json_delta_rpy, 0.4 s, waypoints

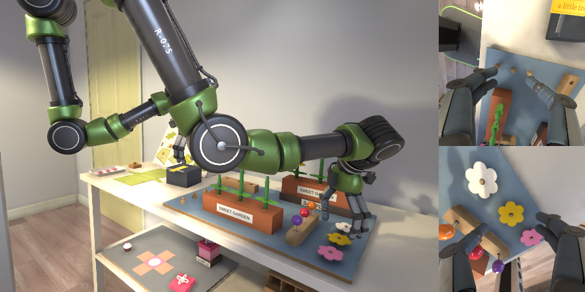R 548 -434 831, 0 0 -100, -43 -90 0, 79, tips 0 -49 146, 12 47 147, -12 47 147. L 449 73 924, -2 7 -100, 96 27 0, 47, tips 0 33 145, 12 -31 147, -12 -32 147. Camera -75 -640 1114, 68 71 -16, 72 -69 3

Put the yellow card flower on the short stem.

{"right": {"position": {"x": 0.5, "y": -0.2, "z": -3.9}, "grip": 0.62, "thumb": {"thumb_x": 0.0, "thumb_y": 1.9, "thumb_z": 0.0}, "index": {"index_x": 0.0, "index_y": -1.3, "index_z": 0.0}, "middle": {"middle_x": 0.0, "middle_y": -1.3, "middle_z": 0.0}}, "left": {"position": {"x": -1.1, "y": 6.6, "z": 0.8}, "rotation": {"roll": 0.3, "pitch": 0.0, "yaw": 0.0}, "thumb": {"thumb_x": 0.0, "thumb_y": 0.1, "thumb_z": -0.1}, "index": {"index_x": 0.0, "index_y": 0.2, "index_z": -0.1}, "middle": {"middle_x": 0.0, "middle_y": -0.1, "middle_z": -0.1}}}
